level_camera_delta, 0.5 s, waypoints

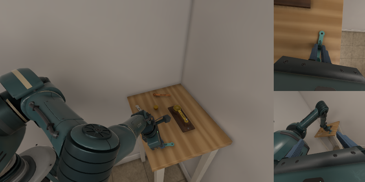R -347 266 -78, 63 12 77, 70 33 -63, 110. L 61 609 338, 40 92 3, 10 0 -100, 13. Base. Camera 631, -5 64 76, 100 8 0

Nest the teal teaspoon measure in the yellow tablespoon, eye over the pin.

R500500500 L520431524500523499494 B500500500
